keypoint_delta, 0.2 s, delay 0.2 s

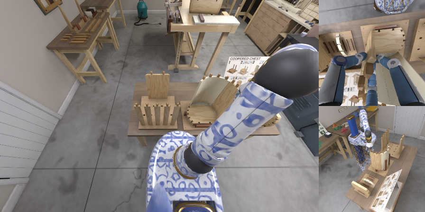R 472 534 368, 0 100 0, -80 0 60, 6, tips 0 -20 146, 5 3 146, -6 4 146. Base. Head 0 58. Camera 861, 0 85 53, 100 0 0

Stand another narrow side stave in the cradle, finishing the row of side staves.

R500503500496501503503501498t500507496i493496493m507496493 B500500500
